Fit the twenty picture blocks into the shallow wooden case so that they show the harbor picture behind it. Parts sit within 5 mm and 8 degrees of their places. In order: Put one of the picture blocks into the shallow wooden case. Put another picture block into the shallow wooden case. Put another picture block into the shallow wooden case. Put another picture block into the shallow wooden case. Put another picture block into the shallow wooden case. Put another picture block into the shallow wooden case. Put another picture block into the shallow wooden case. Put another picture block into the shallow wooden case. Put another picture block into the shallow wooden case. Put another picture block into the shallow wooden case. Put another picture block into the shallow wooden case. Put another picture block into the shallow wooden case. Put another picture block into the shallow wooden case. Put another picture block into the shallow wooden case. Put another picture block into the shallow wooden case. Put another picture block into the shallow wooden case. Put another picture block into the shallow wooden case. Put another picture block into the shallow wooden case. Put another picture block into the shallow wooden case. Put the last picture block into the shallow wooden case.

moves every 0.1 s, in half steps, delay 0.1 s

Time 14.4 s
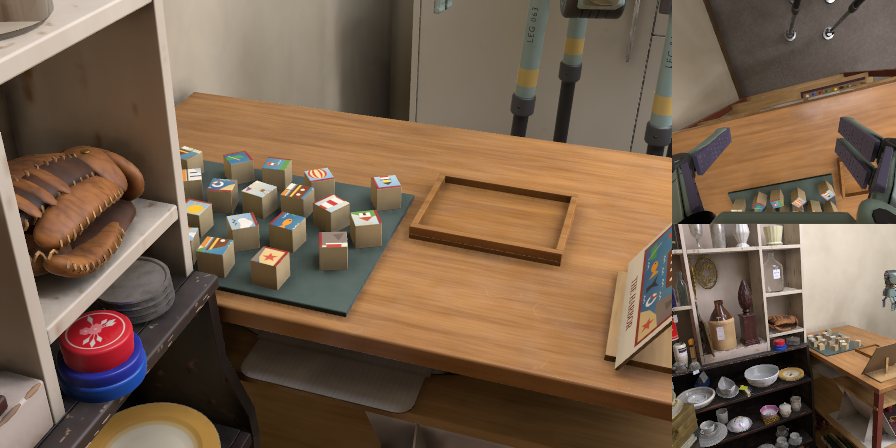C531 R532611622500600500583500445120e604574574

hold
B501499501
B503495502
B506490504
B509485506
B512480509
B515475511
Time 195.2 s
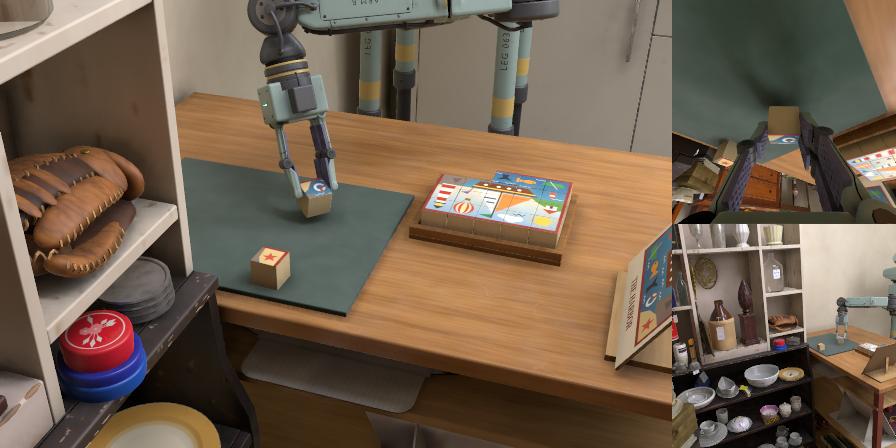C531 R492647527522587455590500544037e569585560

R518508505483508492500e511504502
R506512501493502497500
R501518502
R500516500
R500510500500500500515
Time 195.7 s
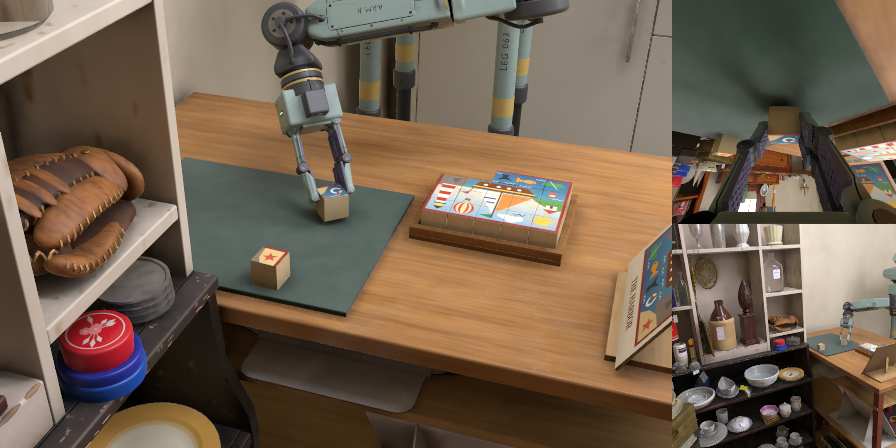C531 R497650529524577440593500537037e571586561

hold
hold
hold
hold
hold
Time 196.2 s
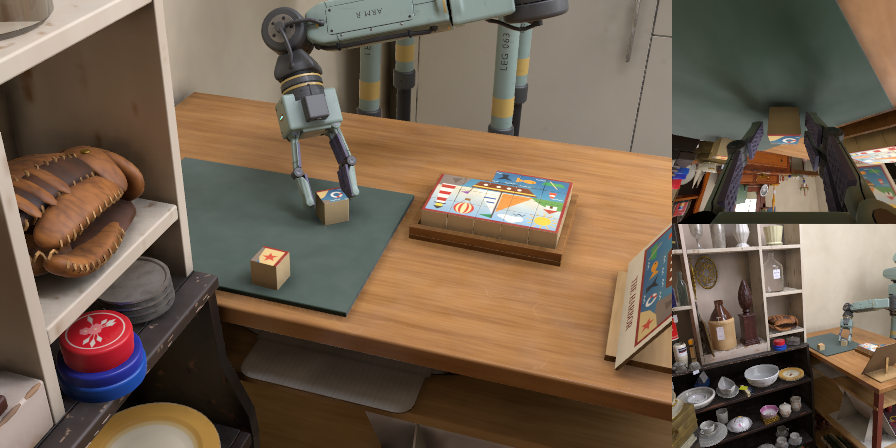C531 R497652529524576440593500537052e571586561

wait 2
R500498500507500503496
R501496497519500507500
R502494496538500514500
R503492493555500522500
R503490491562500526500
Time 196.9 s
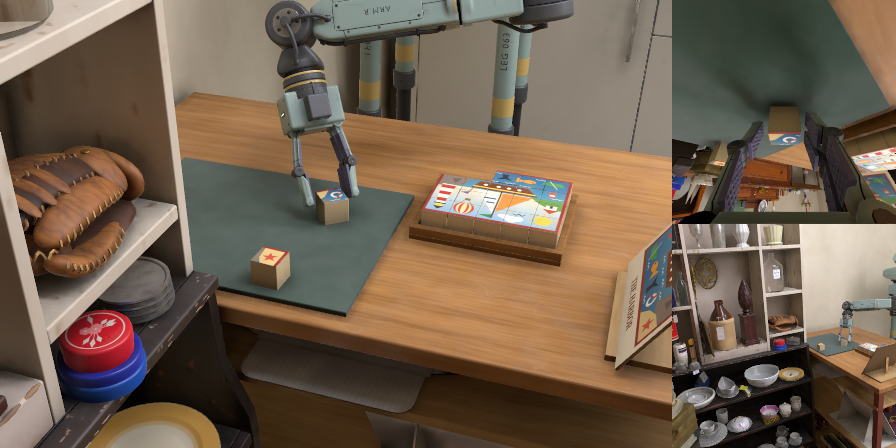C531 R497651528521582447593500537052e575588562

R503490491562500526500
R503492493550500522500
R502494496536500515500
R502496499519500507500
R500498500508500502500
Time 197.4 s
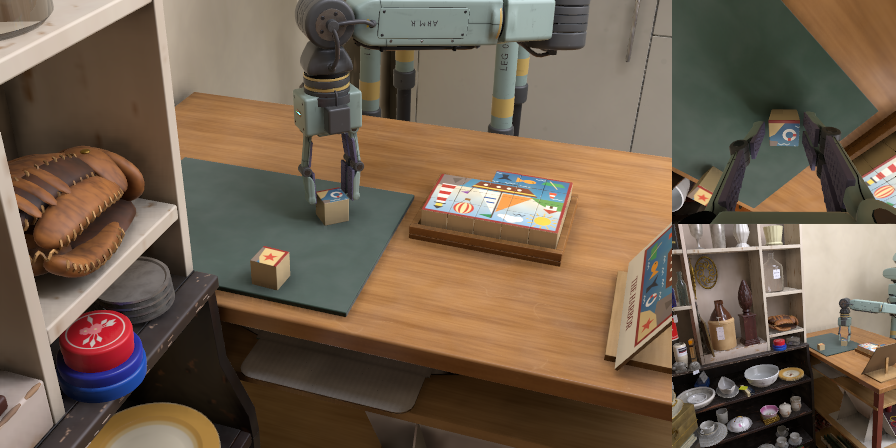C531 R498649526502600494593500537048e581598562

R500500500
R500502500500500500484
hold
hold
R498500501
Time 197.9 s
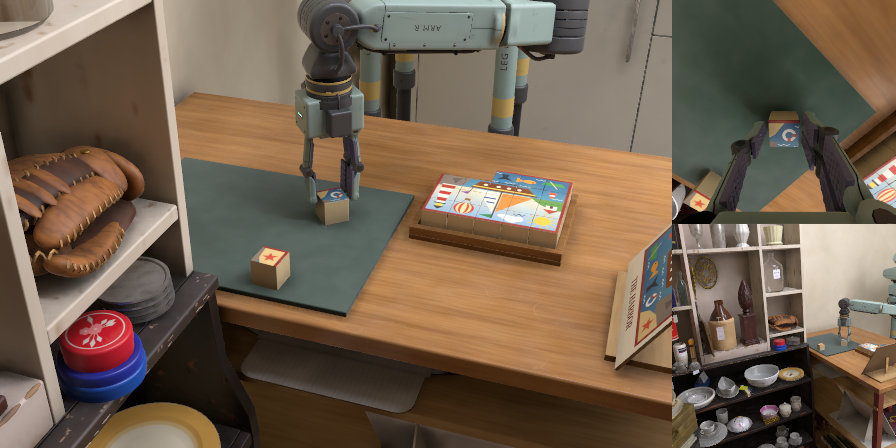C531 R498648526500600500593500537043e581599562

hold
hold
hold
hold
hold
R500476500
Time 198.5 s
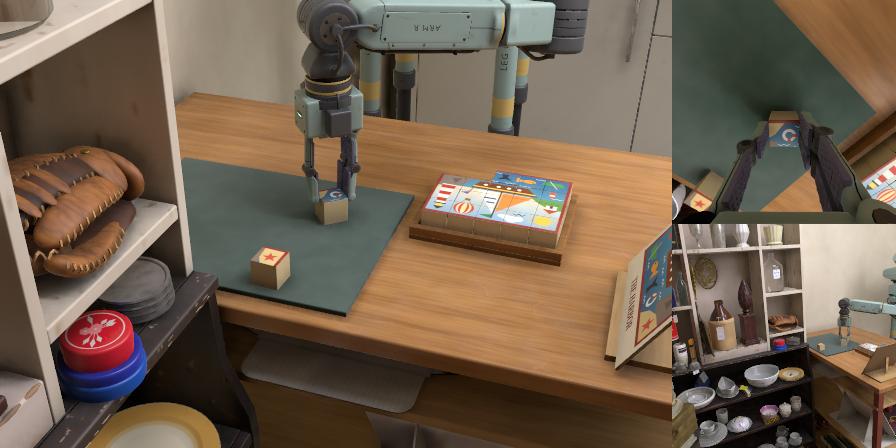C531 R498648527500600500593500537037e580599562

R501454502
R507434503500502500500
R518434505500508500500e509450518
R551450517500524500500e542460535
R587472531500540500500e573486550
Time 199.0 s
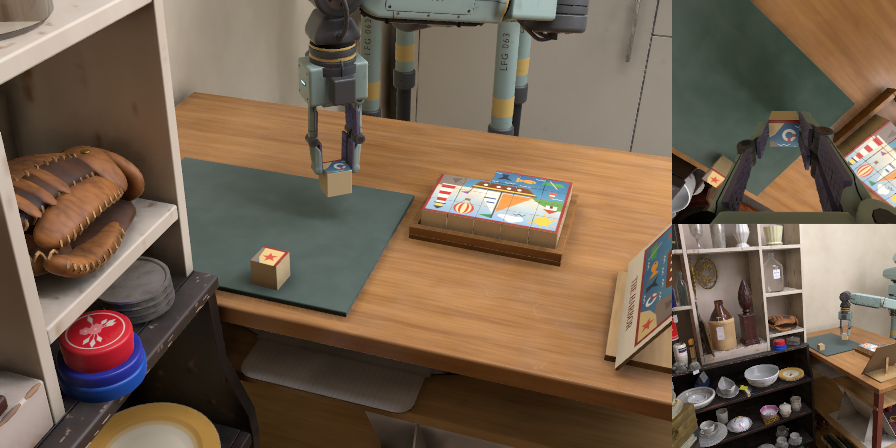C531 R501635527500600499594500533037e581592564

R616488542500552500500e597502568
R629496544502560499500e605496587
R632504548502560499500e601496599
R629512547502556499500e591498606
R621518543502546499500e580514601
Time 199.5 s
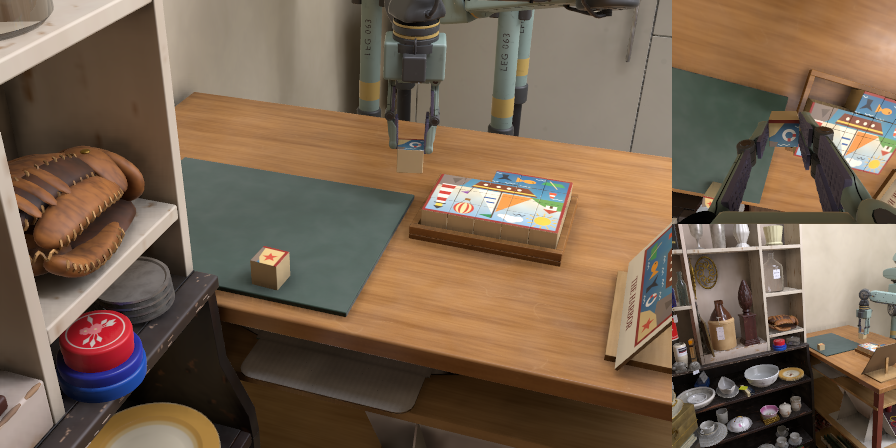C531 R531634538499600499599500485037e604590583

R601518534502534499500e561526582
R567514523502518499500
R538508514501508497500
R513502506
R506502501
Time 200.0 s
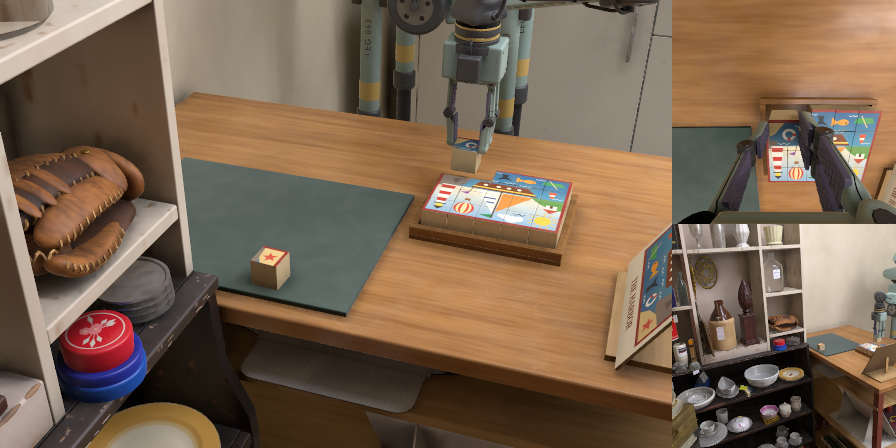C531 R550637545500600500594500465037e619594601

hold
hold
hold
R498500501493500504500
R498502501487498506500
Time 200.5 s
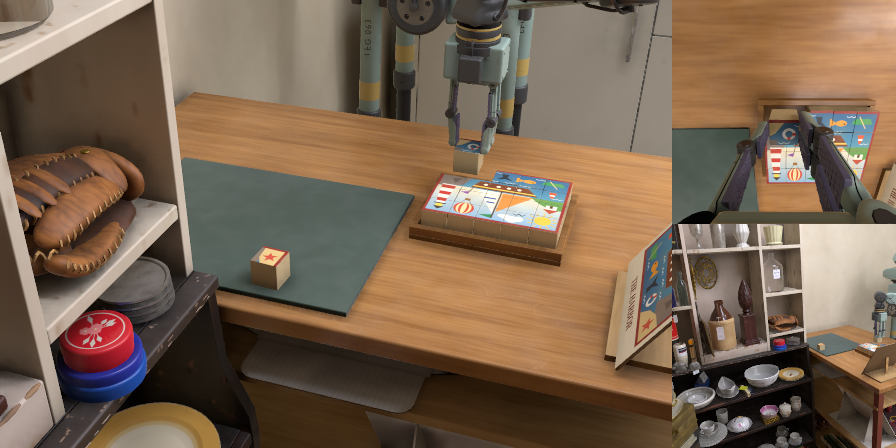C531 R551637545500600499594500465037e619594602

R500518500
R501534497497500502500
R498544497
R499542498
R500528500
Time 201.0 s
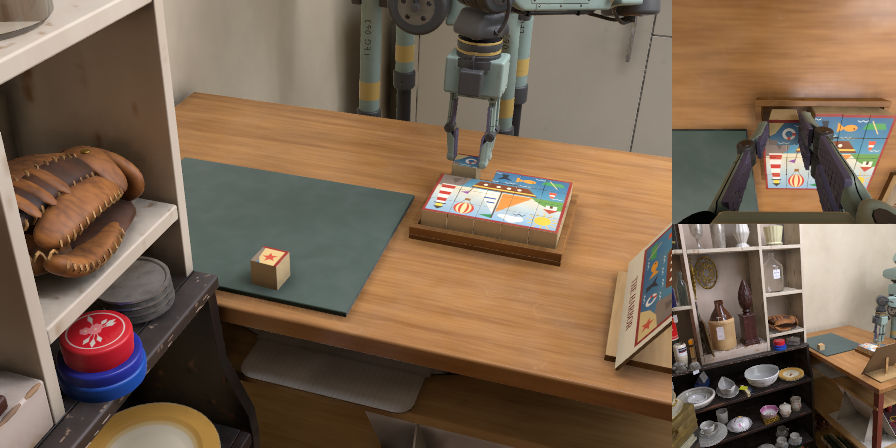C531 R550644545497600494594501465037e621599605

R500518500
R500510500
R500506500500500500517
hold
hold
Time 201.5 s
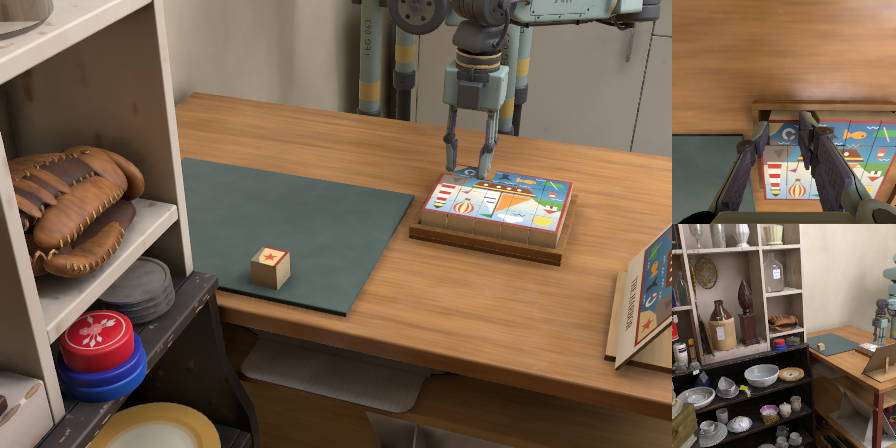C531 R550648545497600494594501465039e622601605

hold
hold
hold
R500500500499500496500
R497498499498498475500
R494498499498498453500
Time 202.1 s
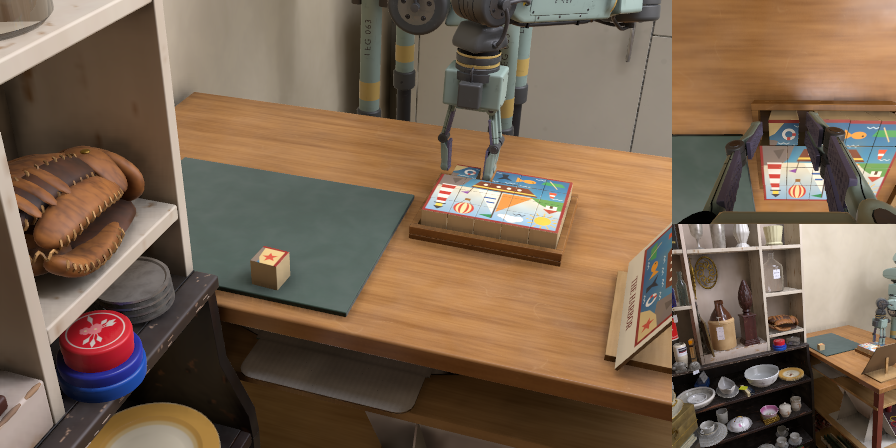C531 R550648545498600494594500465054e621601604

R498502497492498448500
R508506495489500457500
R525506491491500475500
R533502488
R527500490
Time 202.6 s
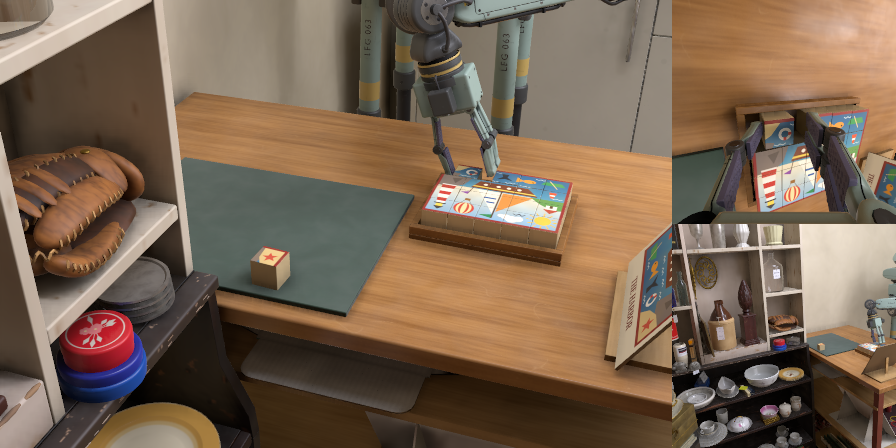C531 R552649544533594488588465468054e612587593

R516500495
R506500498
hold
hold
R500482500502500506500
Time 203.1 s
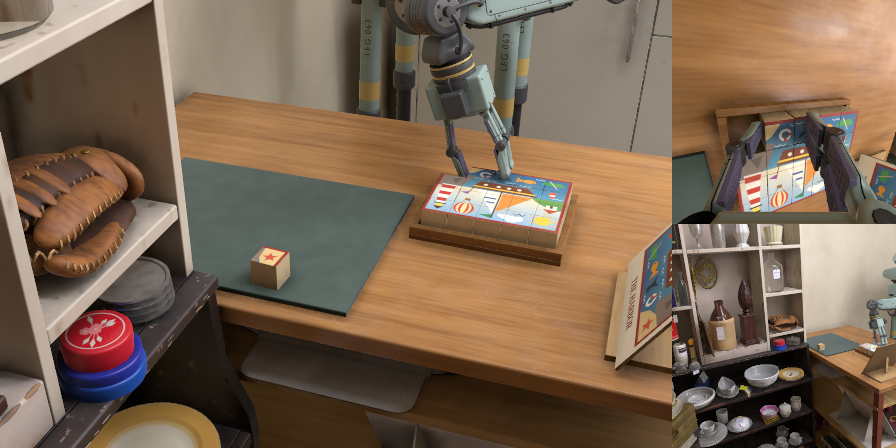C531 R556649542533593488588464468054e613587596

R496464498504500514500
R486460490507492522500
R472468475509480525492
R445478452508464526500
R420482433506450527500
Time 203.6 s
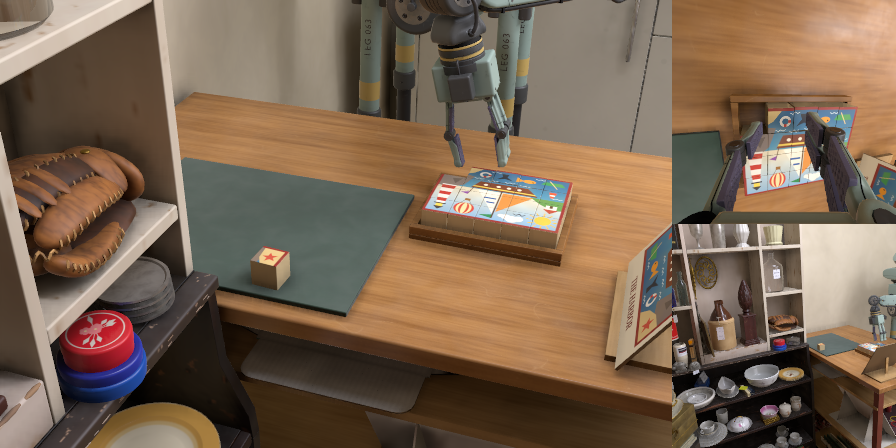C531 R553642540521598493594478472054e614588596

R402484423503440527500
R402488423498438523500
R398490421495436515500
R399494422495438508500
R396498422498436504500
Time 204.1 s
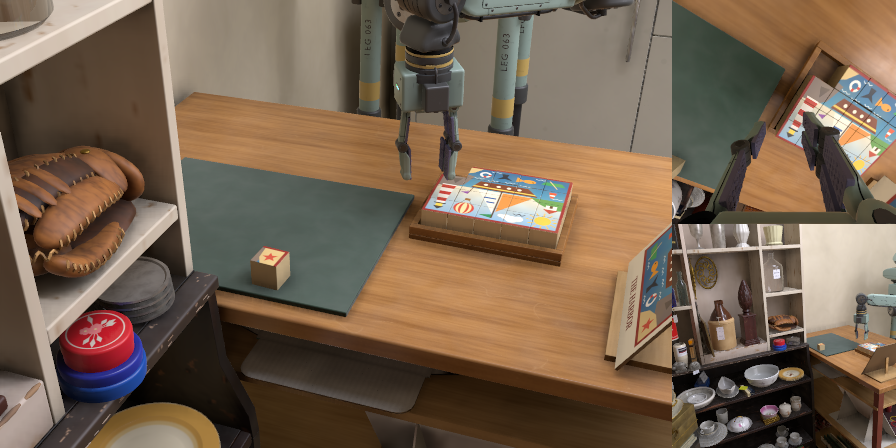C531 R532638523502600501599497517046e598588577

R395502423498436501500
R398508424497438499500
R398510424497438499500
R398514421497438499500
R400518424496442501500
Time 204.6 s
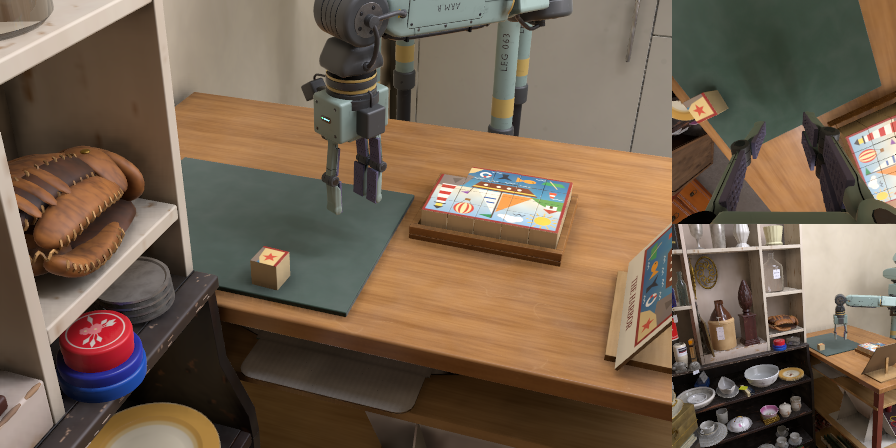C531 R503638501500600502570499571046e570587560

R406520430496452501500
R421518442497466499500
R448512460497482499500
R472506475
R491502489
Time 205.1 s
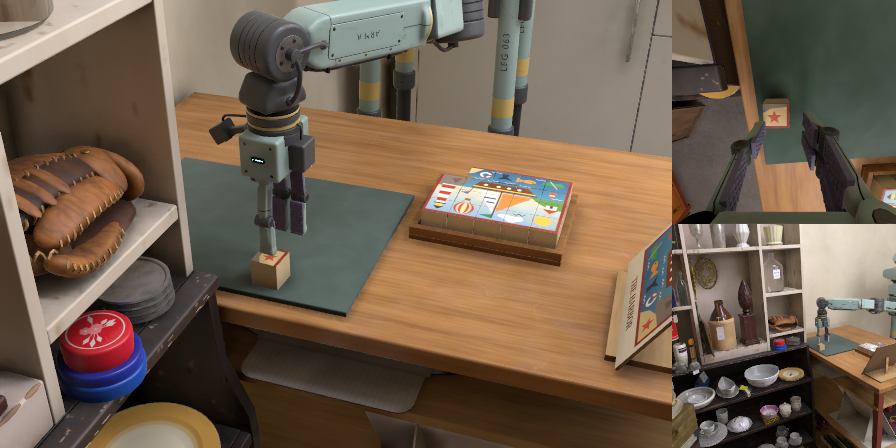C531 R481642486500600502540499592046e540592553

R498502497497500499500
hold
hold
hold
R502514499
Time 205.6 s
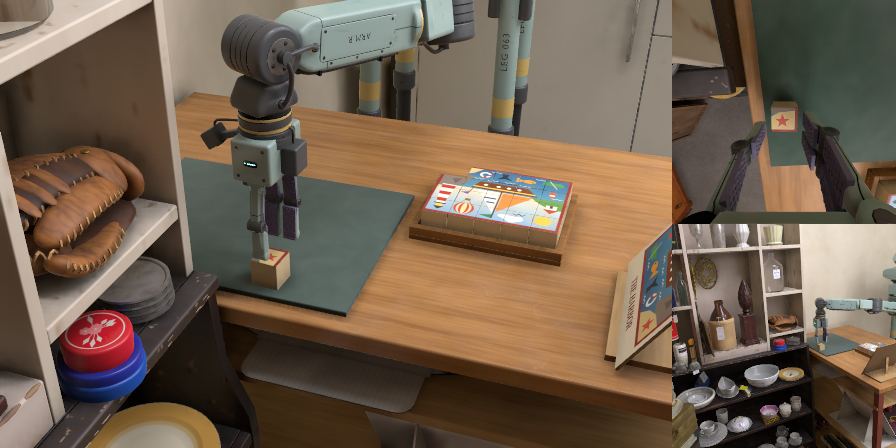C531 R480643484500600500540500592046e538592553

R502528499500502500500
R503528501
R500518500
hold
R500504500500500500486
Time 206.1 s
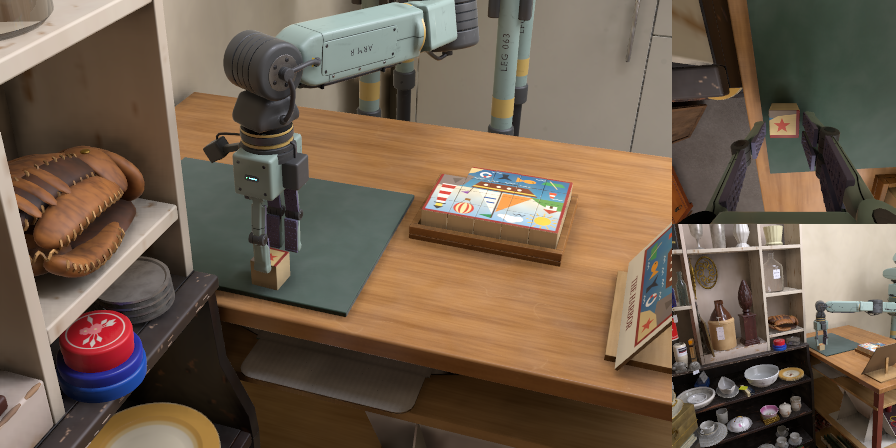C531 R480648484500600500540500591046e539594553

hold
hold
R498500501
hold
hold
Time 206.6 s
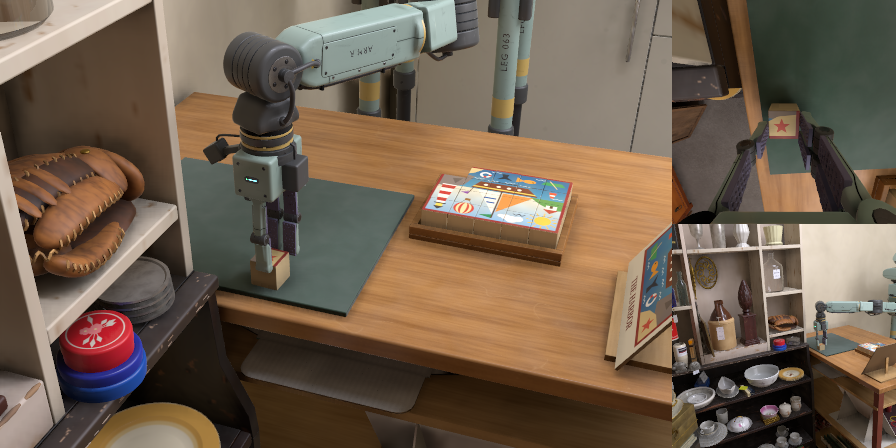C531 R480648484500600500540500591037e539594553

hold
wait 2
R500476500
R500452500
R505434504500496500500
R512436511500490500500
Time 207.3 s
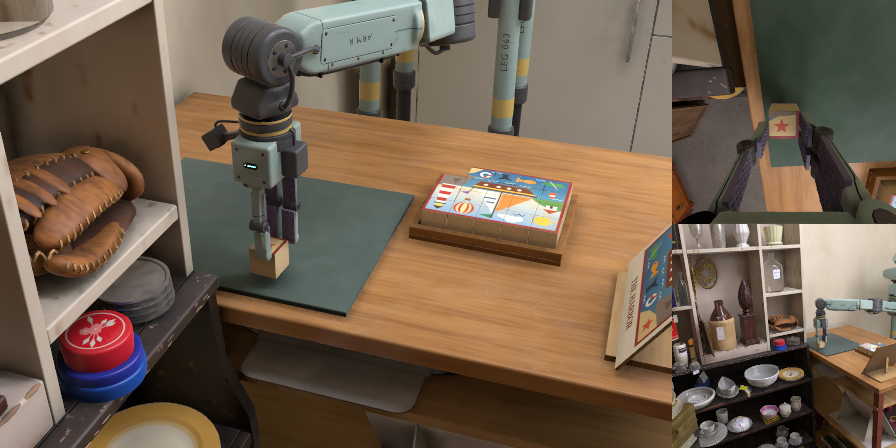C531 R480642485500600500540500592037e538592553

R535454532500472500500
R562474558500454500500
R582488575500440500500
R592492586503432501500
R594496589504428502500
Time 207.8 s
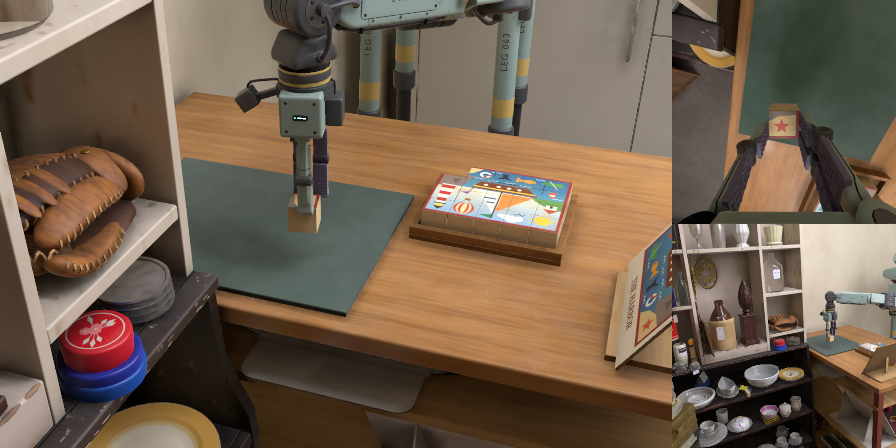C531 R494633497500600498506502600037e557583558

R597498590503426501500e624486555
R597500590503426501500e615502556
R597504590503426501500e611514561
R595506591503428501500e603504574
R595508591503428501500e595498584
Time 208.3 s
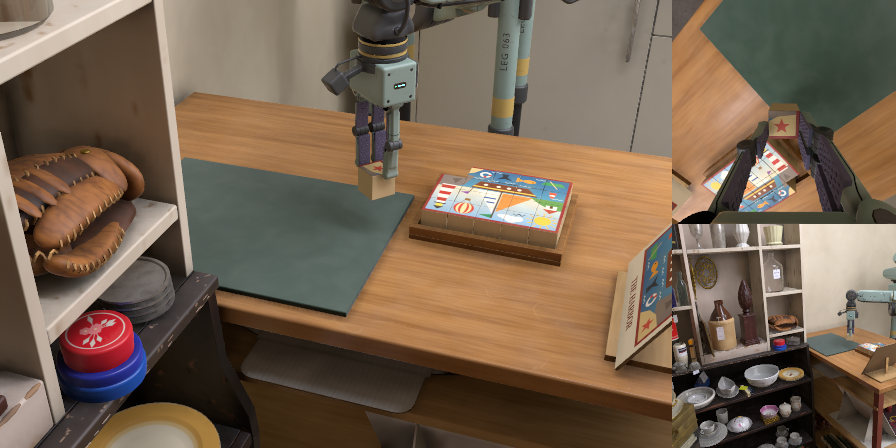C531 R518633520500600499444501583037e588580572

R595510591503428501500e592518583
R592512586503432501500e586520587
R587514579503444501500
R573512567503462501500
R548510548502480499500
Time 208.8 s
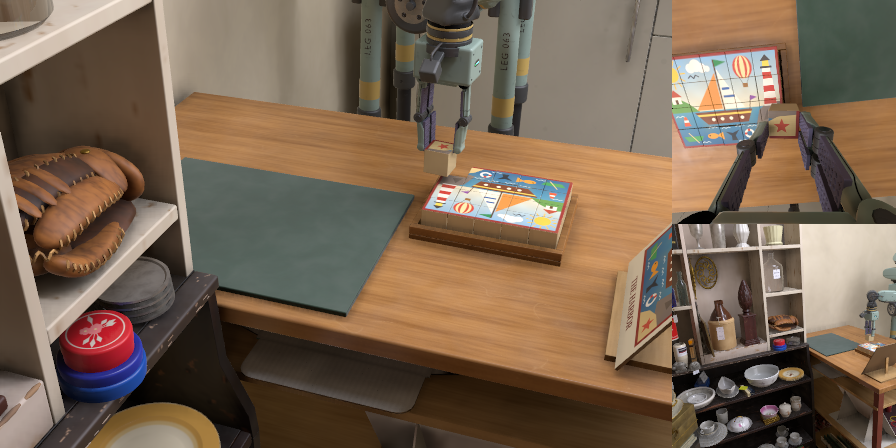C531 R542636542500600499409500541037e611582595

R525506524502492499500
R510502508
hold
R500500500
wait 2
R502522499
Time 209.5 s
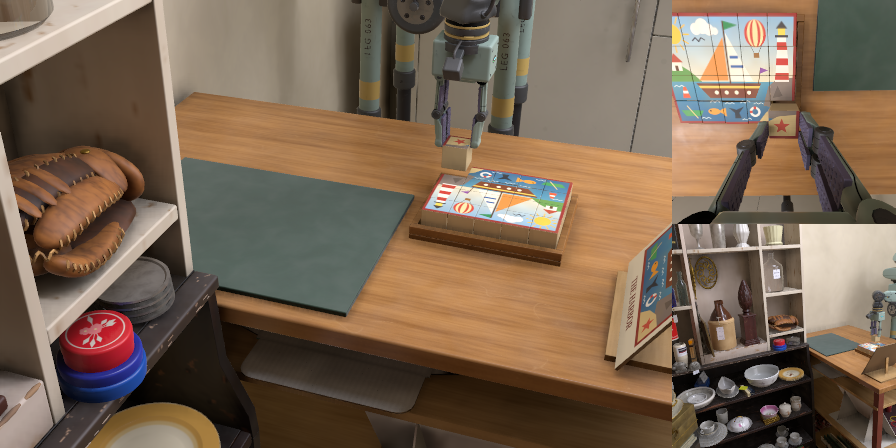C531 R546637546500600500406500535037e616583604

R501542497499498498500
R497546499497498492500
R494534502494500483500
R491524504491502479500
R492518503492500481500e481496472
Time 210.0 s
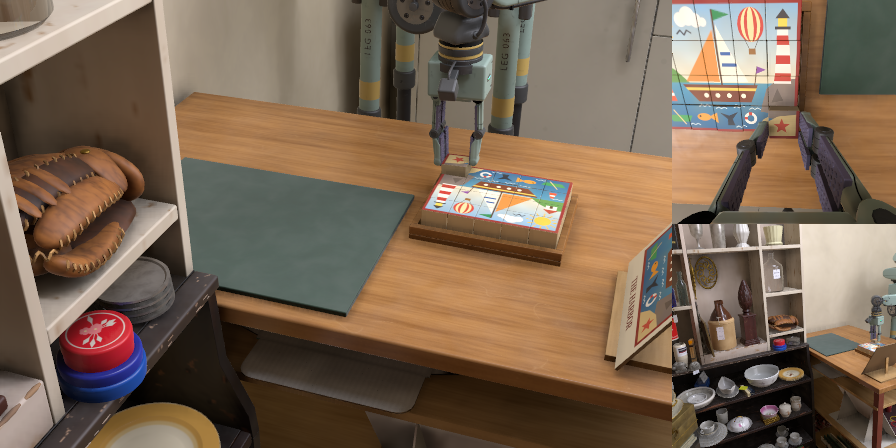C531 R546645546506600498406506534037e615583601

R494512502496500486500e490514473
R497506499498500494510e498522482
R498500501499500498509e500514493
hold
hold
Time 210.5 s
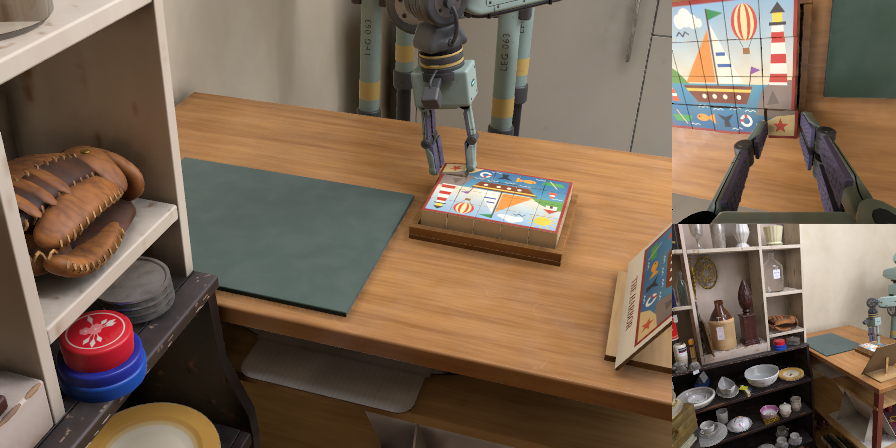C531 R545647547516599494408517534045e613585596

hold
hold
R502478499502500503500
R501454502503500505500
R503432515504500509500
R505424533505500511524
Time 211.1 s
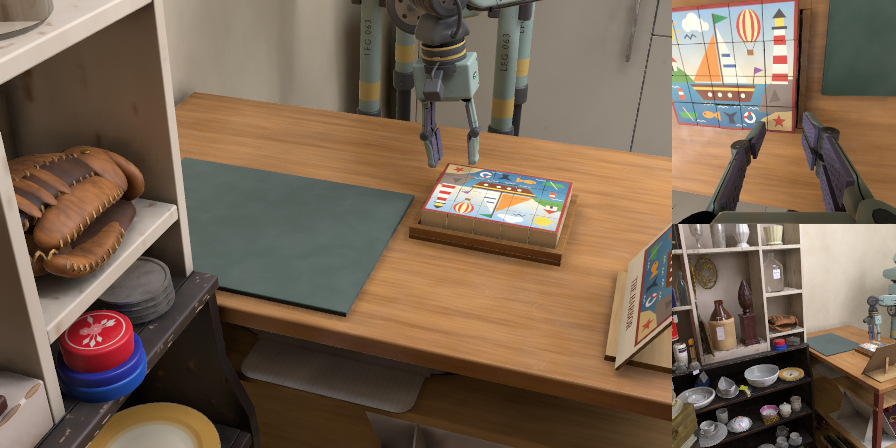C531 R545643547514599495407515534046e613584597

R507426562504500514500
R507438588506500513500
R507448595505500511500
R507458584504500509500
R504472557504500507500
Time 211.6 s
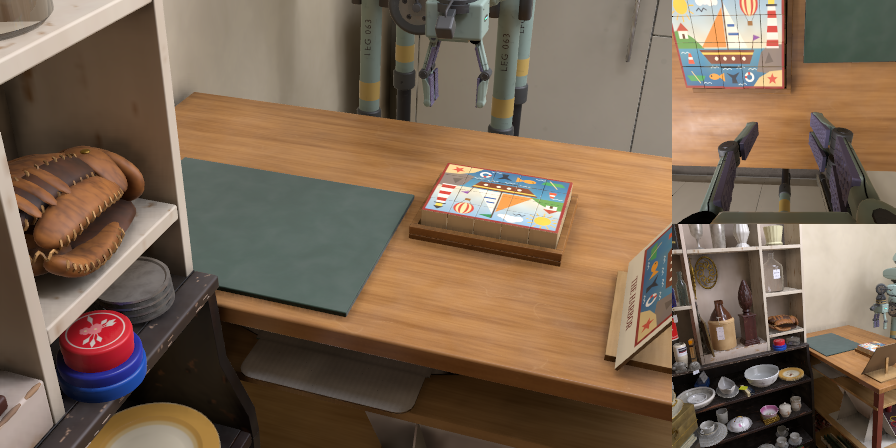C531 R546626563503600498406504535069e619582612

R502486532
R500494512
R501498504503500501500
hold
hold
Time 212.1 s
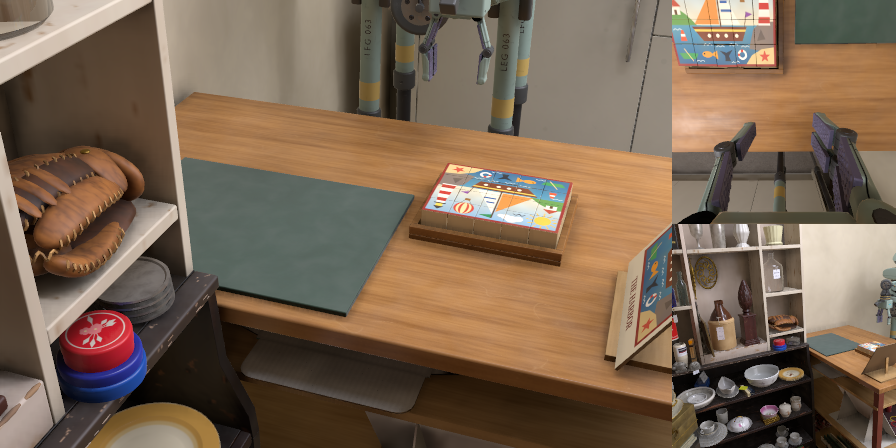C531 R547621571500600500406500535070e621582618

hold
hold
hold
hold
hold
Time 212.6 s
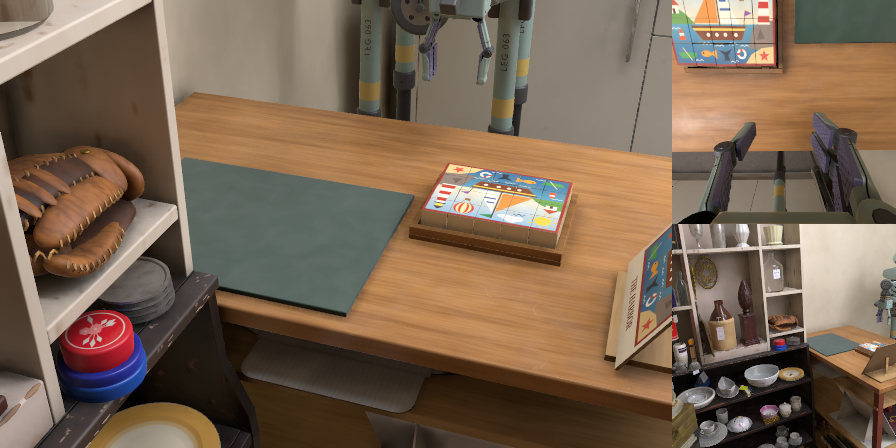C531 R547621571500600500406500535070e621582618

hold
hold
hold
hold
hold
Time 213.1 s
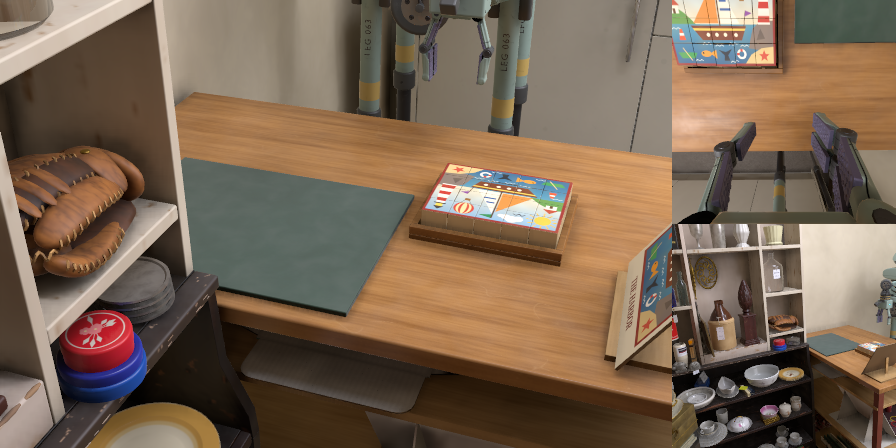C531 R547621571500600500406500535070e621582618

done
